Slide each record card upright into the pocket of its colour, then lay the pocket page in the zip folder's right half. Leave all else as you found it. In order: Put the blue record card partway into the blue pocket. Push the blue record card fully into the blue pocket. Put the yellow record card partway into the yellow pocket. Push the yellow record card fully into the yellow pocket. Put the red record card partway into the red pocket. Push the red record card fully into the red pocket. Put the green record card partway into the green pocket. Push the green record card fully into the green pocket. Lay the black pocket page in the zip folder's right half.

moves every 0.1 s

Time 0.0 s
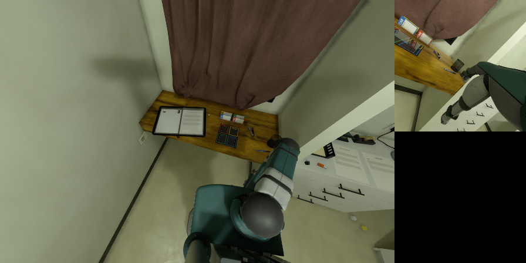C555 R589728313528588538560453565096t515488623i521606624m504606625e600632319

hold
B505500503
B517500511
B533501522
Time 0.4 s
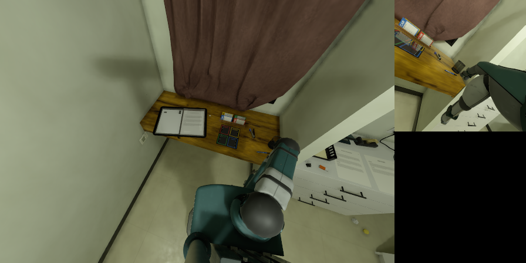C555 R589728313528588539560453564096t515488623i521606624m504606625e601632318

B546501531
B552502534
B551502533
B542501527
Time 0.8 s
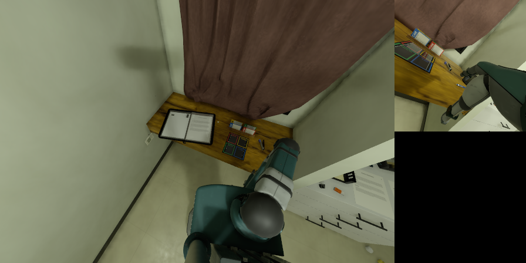C556 R589728312528588538560453565096t515488623i521606624m504606625e601632316

B529501517
B512500508
hold
hold
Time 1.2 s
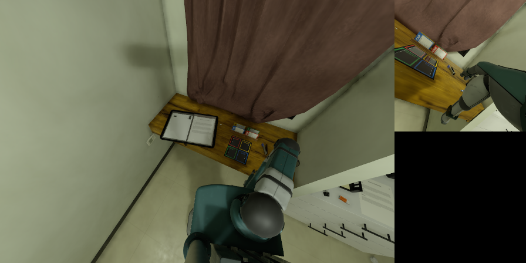C555 R589728313528588538560453564096t515488623i521606624m504606625e601632320

hold
hold
hold
hold
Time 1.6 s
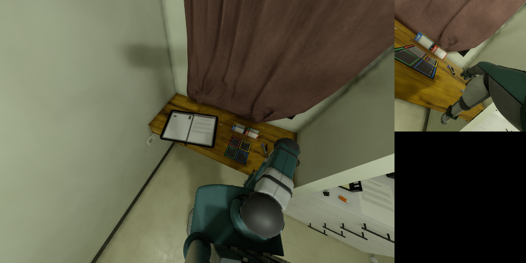C555 R589728313528588538560453565096t515488623i521606624m504606625e600632319

hold
R500505500e500505500
R500513500e500513500
R500520500e500520500
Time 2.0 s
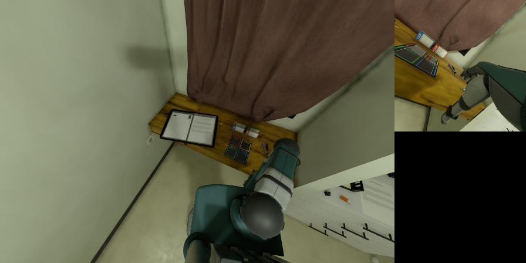C555 R589729312528588538560453565096t515488623i521606624m504606625e600631319

R500525500e500524500
R500526500e499525499
R500521500e500521500
R500519500e500519500
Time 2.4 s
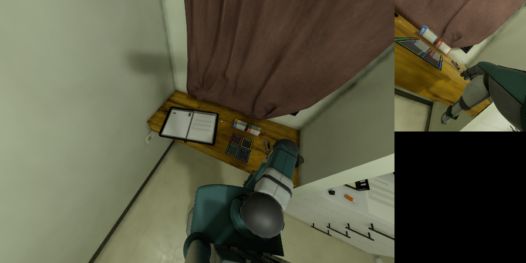C555 R589730312528588538560453564096t515488623i521606624m504606625e600632319

R500517500e500518501
R500511500e501512501
hold
hold
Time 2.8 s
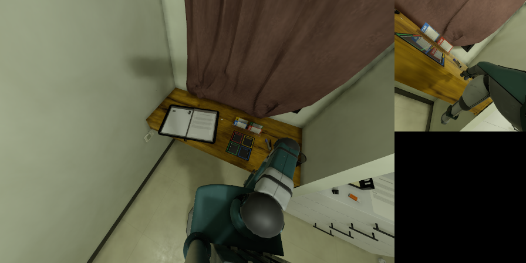C556 R589728312528588538560453564096t515488623i521606624m504606625e600632319

hold
hold
hold
R500490506499499501500t500511501i500489501m500488500
R500479514497497503500
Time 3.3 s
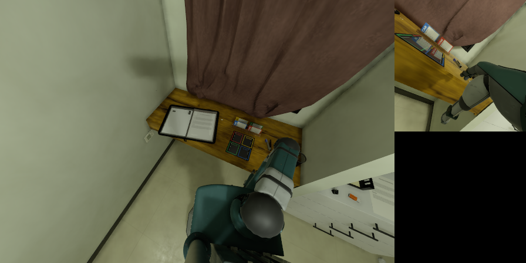C555 R589727313527588538560454565096t515490624i521603625m504604625e600630320

R500470524496495504500t500514501i500487500m500488500
R500465532495493505500t500512500i500489500m500488500
R500466540494492506500t500512500i500488500m500488500
R499471545494492506500t500512500i500488500m500488500
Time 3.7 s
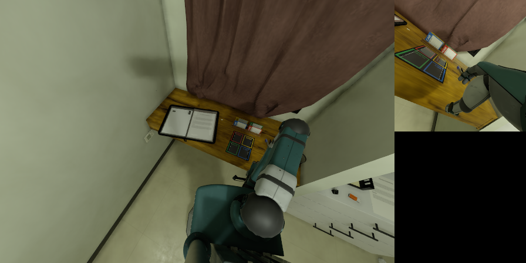C555 R589714326517593533556463574064t515507625i521586626m504586625e594601326

R499478549494492506500t500511500i500488500m500488500
R499484552494493506500t500510500i500488500m500488500
R499488553494494506500t500509500i500488500m500488500
R499490554494494505500t500509500i500488500m500488500
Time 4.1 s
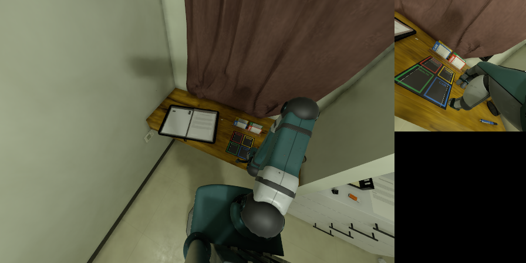C555 R588706348506596526551475582036t515520625i521571626m504572626e582576324

R498491554494495505500t500510500i500494500m500495500
R498491554493496505500t500509500i500495500m500494500
R498491554493496505500t500506499i500494499m500496499
R498491554493496504500t500503500i500498500m500497500
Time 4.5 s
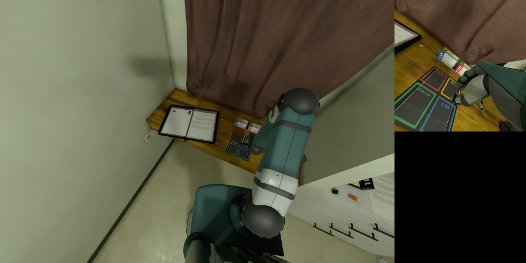C555 R587702371498599517547486587017t515530625i521562625m504563625e574568323

R498491554494497504500t501509498i500494499m500497499
R499491554494498504500t500499500i500501500m500500501
R500493553494498504500t500499500i500502500m500501500
R502494553494498503500m500501500
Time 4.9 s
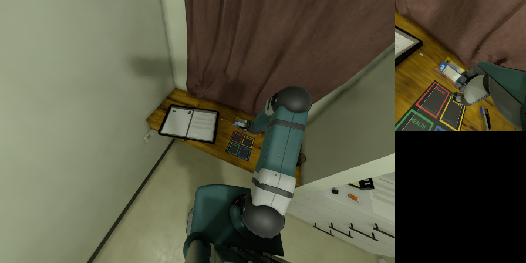C555 R587699394492599507544498590014t515532624i521560625m504562626e570569325

R507496552496499502500
R510498549497500502500
R511500539
R510501528500501500500
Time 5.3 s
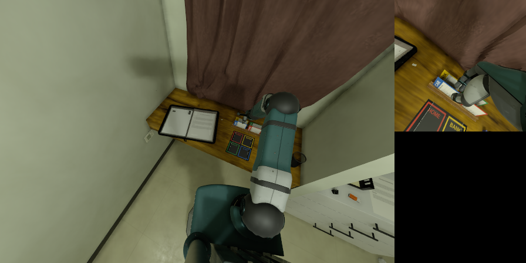C556 R590698414489599501543504590015t515532624i521562625m504562625e570579330

R507501515
hold
hold
R500500499500500500500
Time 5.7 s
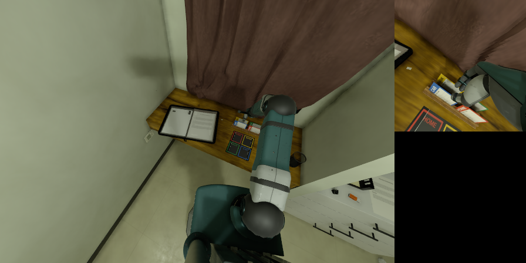C555 R592698418489599501544504590015t515532624i521562625m504562625e570582331

R500500500
hold
R500501501
R497504505501501501500
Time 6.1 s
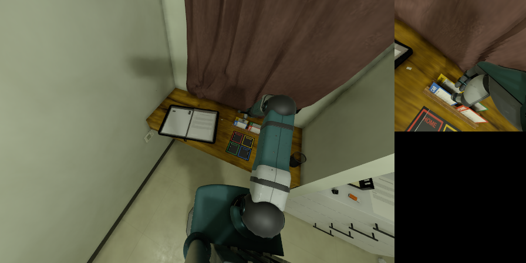C555 R592698418489599501544504590015t515532624i521562625m504562625e570582331

R495509509501502502500
R496515507
R499519503
R500520500
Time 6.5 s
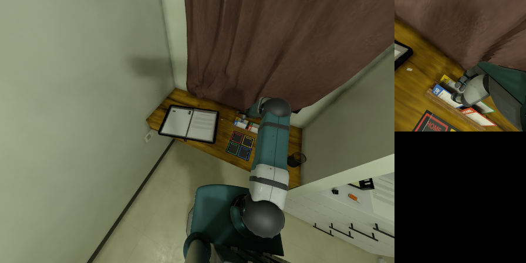C556 R591704421487599502545504589015t515532624i521562625m504562625e570588334

R500520499
R500519499
R500517499
R500511499
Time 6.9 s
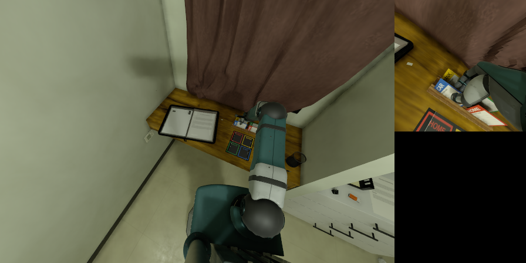C556 R590712420487599502545504589015t515532624i521562625m504562625e571594335

hold
hold
Rt500504500i500496500m500495500
hold
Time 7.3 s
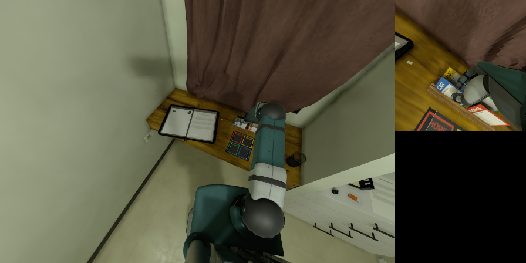C556 R590713420487599502545504589012t515533624i521560625m504560625e571595335

Rt500504500i500495500m500495500
Rt500504500i500495500m500495500
Rt500504500i500495500m500495500
Rt500504500i500495500m500495500
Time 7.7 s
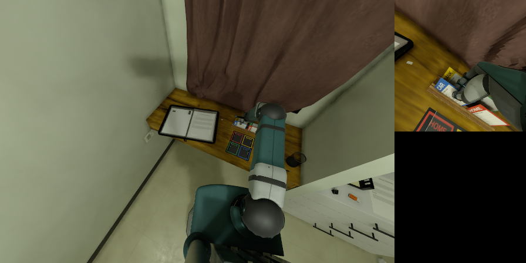C556 R590713420487599502545504589001t516538624i521554626m504554625e571595335

Rt499504500i500495500m500496500
Rt499500500i500498500m500499500
Rt500504499i500498499m500499499
Rt501508497i499496498m500498498
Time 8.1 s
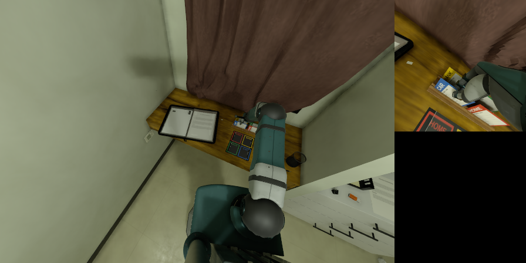C556 R590713420487599502545504589000t515539625i521552626m504553626e571595335

hold
Rt501508497i500495498m500496498
Ri500495498m500496499
hold
hold
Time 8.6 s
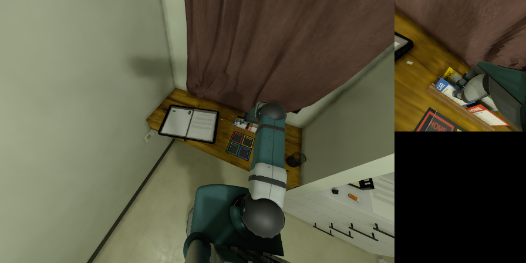C556 R590713420487599502545504589000t515539624i521551625m504552625e571595335

R500490500
R499481499500501501500
R496477491499503502500
R493479481498506505500
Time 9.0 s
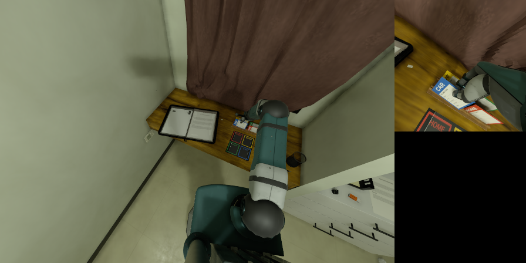C556 R590707419486599502547505588000t515540624i521552625m504552625e570588334

R494488468497512509500
R499499458495519512500
R506506456494523513500
R512508458494524513500
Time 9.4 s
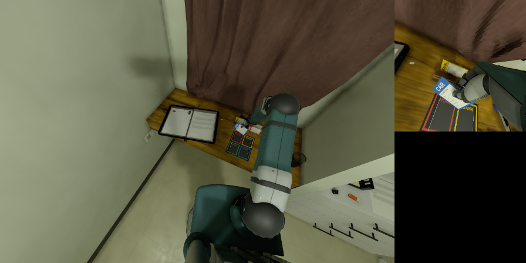C555 R589705403470595502565518574000t515540624i521552625m504552625e572578330

R516509460494525512500
R517508461494525512500
R516508460494526511500
R516508460495526510500
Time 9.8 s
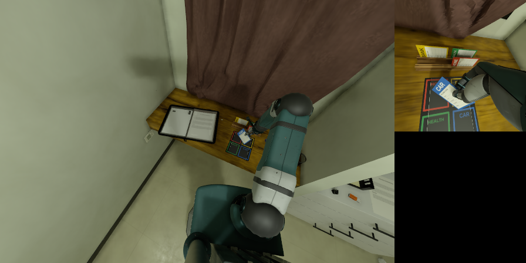C556 R594708386456589509583537543000t515540624i521552625m504552625e577575326

R516508461495526510500
R516508461494526509500
R515508462494526509500
R515508462495526508500
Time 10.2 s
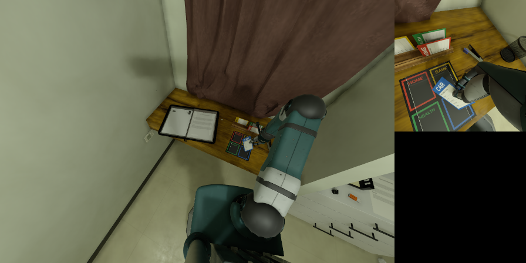C556 R600711370449584521586551506000t515540624i521552625m504552625e584573322

R514508462495526508500
R513507464495525507500
R511505471496520506500
R508504479497515504500
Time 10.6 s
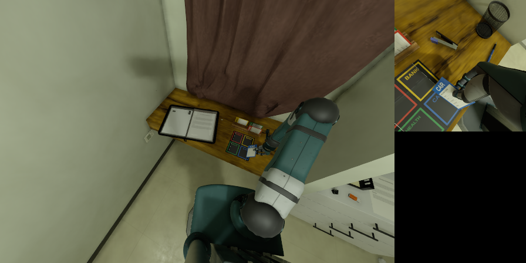C555 R606714356451580534576558472000t515540624i521552625m504552625e590573318

R505502488498508502500
hold
hold
hold
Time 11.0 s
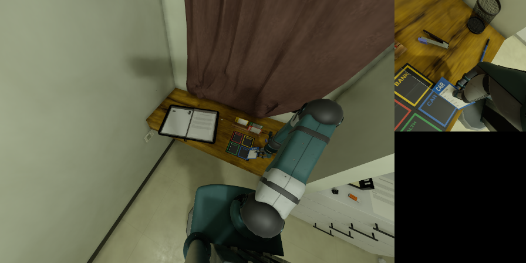C556 R607715353452580536573559466000t515540624i521552625m504552625e591573316

R502505500499498500500
R503510500499496500500
R502511500
R501508500t500506499i500497499
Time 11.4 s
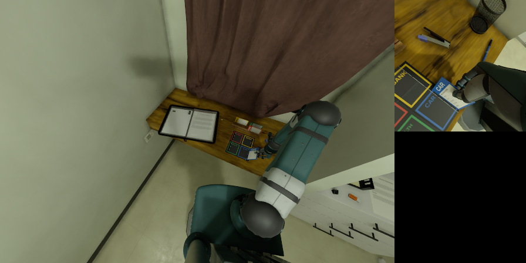C556 R608718353451580534574559468000t515540624i521552625m504552625e592576317

R501504500500499500500t500502500i500499500m500499500
Rt500499500i500501500m500501500
Rt500497500i500503500m500503500
Rt500495499i500505499m500505499
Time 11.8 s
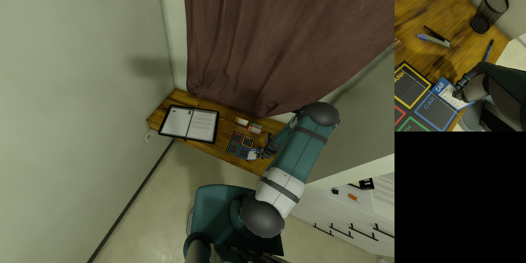C556 R608719353451580533575559468000t515538624i521553626m504553626e593577318

Rt500493500i500508500m500509500
Rt500496500m500507500
hold
hold
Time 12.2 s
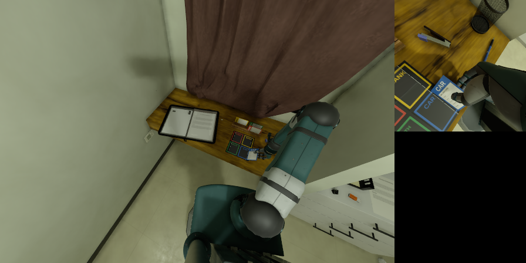C556 R608719353451580533575559468013t515533624i521561625m504561625e593577318

R501503500499500501500
R502506500497499502500t500498500i500502500m500502500
R503507500496498503500
R502506500496498503500t500495500i500504500m500504500
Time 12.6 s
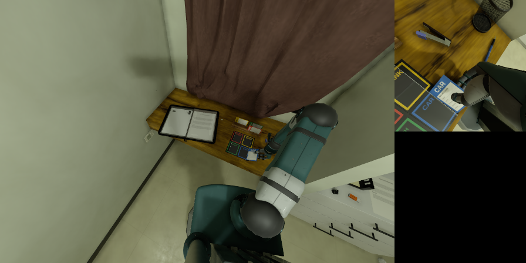C556 R609721353448580530573559467016t515531624i521563625m504563625e594579318

R500506501497498502500
R500506501498499502500
R500507500i500501500
R501507500
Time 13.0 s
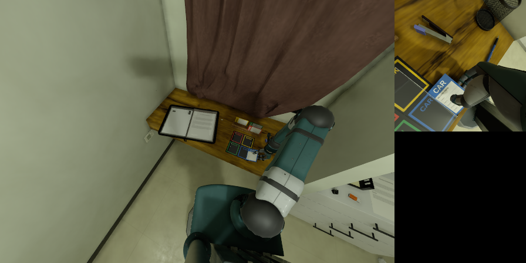C556 R609724353446580526572560466023t515528624i521566626m504566625e595583319

R506504497500501500500
R511502494499503501500
R509501494495502504500
R504501496490500508500
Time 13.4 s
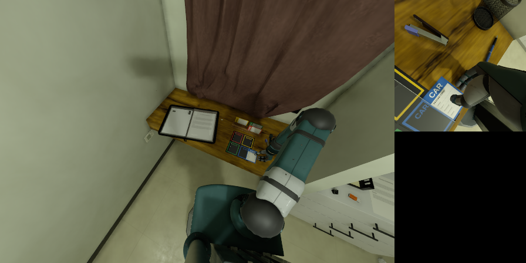C555 R612725351444579525570561462023t515528624i521566626m504566625e597585319

R500502498489499509500
R499503500491500508500
R499503500495500504500
R500501500498500502500
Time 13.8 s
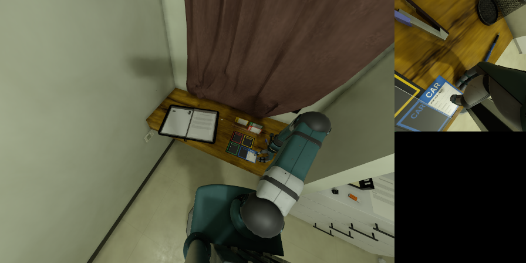C556 R612726350436576514564562455023t515528624i521565625m504566625e598590319

hold
R500500500500500500500i500502500
R499500501
R494500503
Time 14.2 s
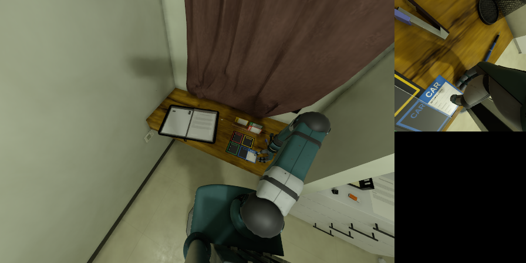C555 R611726350436575514563562454023t515528624i521565625m504566625e598590320

R489500505500500499500i500502501
R486500506
R486500506
R487501506499500500500i500502500
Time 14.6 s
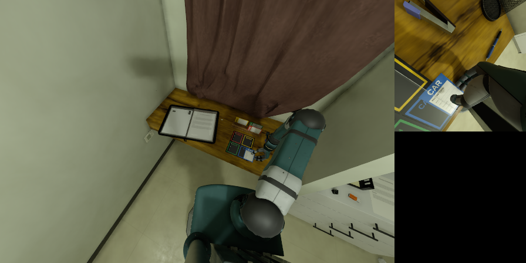C555 R605726353437576514564562454023t515527624i521566626m504566625e595589322

R487501506
R487501506
R488500506501500499500t500504500i500497501m500496500
R494499504505501496500
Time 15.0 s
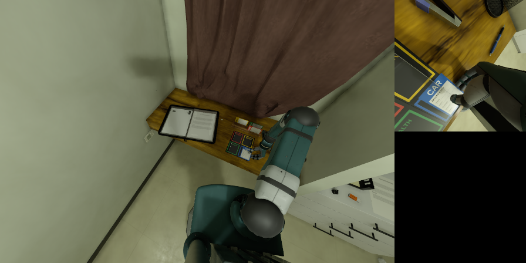C556 R600726356438577514565561455020t515529624i521564626m504564625e591589324

R499498501509503493500t500502500i500498500m500499500
R503498499511504492500t500504499i500497499m501498499
R503500499512504492500t500508498i500495498m501497499
R502501500511504493500t500501500i500499500m500499500
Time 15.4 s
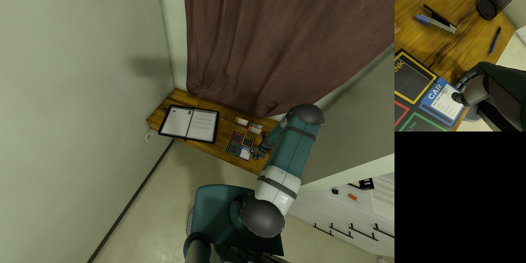C555 R601726356448580530570560461010t515535623i521560625m504561625e590584323

R500503501509503494500t500500501i500499500
R496502503506502497500t500495502i500502501
R490501504t500498500
R487501506t500499500
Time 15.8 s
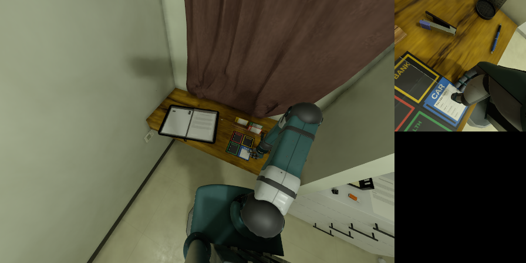C555 R599726358452580537571560463014t515532624i521561625m504561625e589583324

R487501506
R492501504
hold
Rm500501501
hold
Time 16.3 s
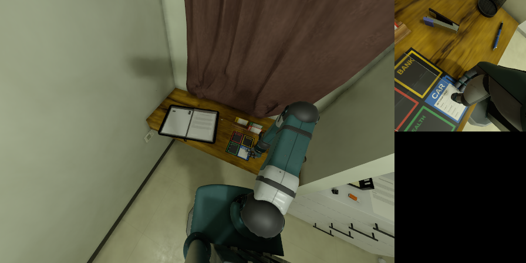C555 R597726359452579537571560464014t515532624i521561625m504560625e587583325

R499499501m500503501
R501489500
R503479501501498499500
R502476512503489497500
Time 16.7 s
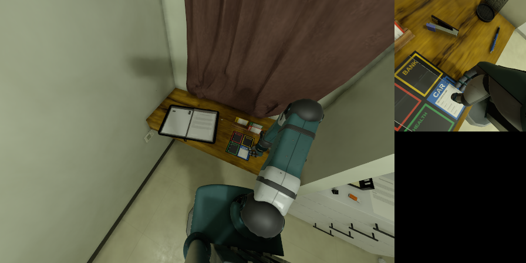C555 R597720360452579537573560466015t515532624i521561626m504563626e586579323

R499479525504480495500m500499500
R497484534505474493500
R495489536506472492500
R494490537506472491500
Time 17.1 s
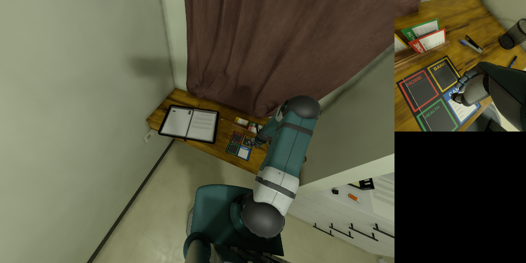C556 R596714373448582523585553502015t515532624i521561626m504562626e582576324

R494490537506473491500
R493491537506473490500
R493491537505473489500
R493490537505473489500
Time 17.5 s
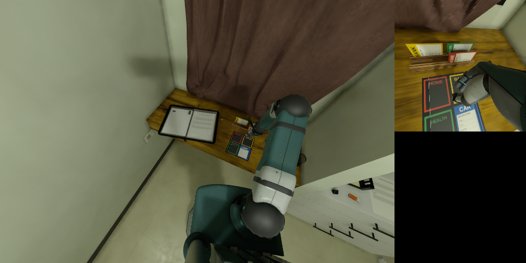C556 R594710389455589510583538541015t515532624i521561626m504562626e578577327

R493490537505474488500
R492490537506474488500
R492491537506474487500
R492491539505475486500
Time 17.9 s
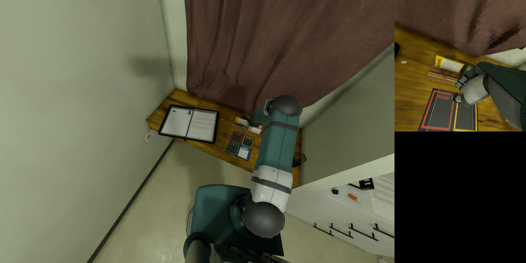C555 R591706405470595502566519573015t515532624i521561626m504562626e573580330

R495491541505476486500
R500494545505480487500
R506496548504484489500
R509500540502491494500
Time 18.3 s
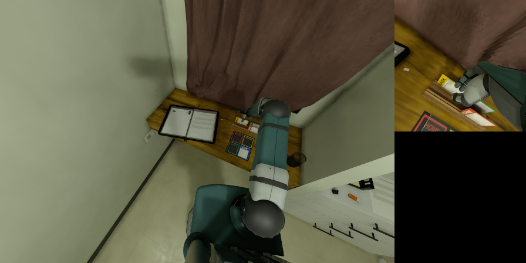C556 R593704424487599501545505589015t515532624i521561626m504562626e571589334

R510502529501497498500
R506501515
R502500505501500500500
hold
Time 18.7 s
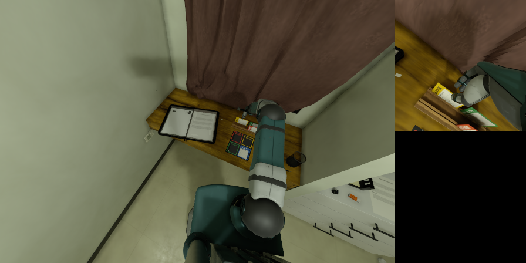C555 R595705430488599501544504590015t515532624i521561626m504562626e571596336

hold
R500509500
R500518500501501500500
R500521500
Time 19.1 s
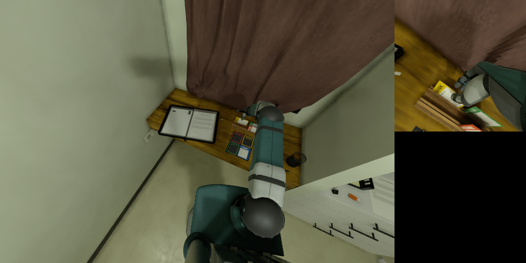C556 R595710430488599502545504589015t515532624i521561626m504562626e572599336

R500518499
R500510499500500500500
hold
R500500500
Rt500505500i500495500m500494500
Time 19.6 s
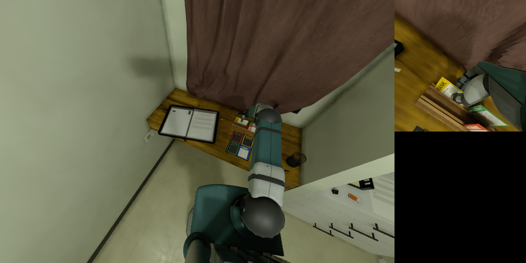C555 R595713429488599502545504589015t515532624i521561626m504562626e572603337

hold
Rt500505500i500494500m500494500
Rt500504500i500494500m500494500
Rt500504500i500494500m500494500
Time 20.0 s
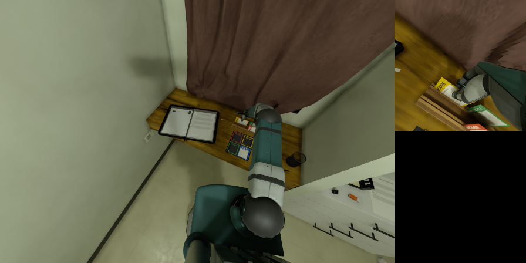C556 R595713429488599502545504589001t515538624i521554626m504554626e572603337

Rt500504500
Rt500501500m500498499
Rt500505498i500496498m500498498
Rt501509497i499494498m500497498
Ri499495498
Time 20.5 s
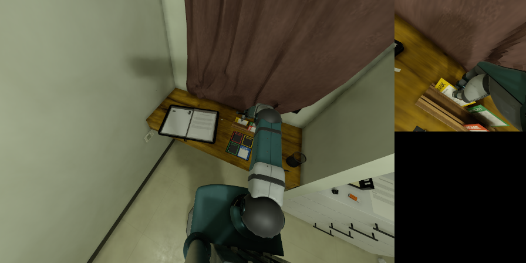C556 R595713429488599502545504589000t515539624i521551626m504552625e572603337

Rm501496499
R500498500i500495498
R500490500
R499481499
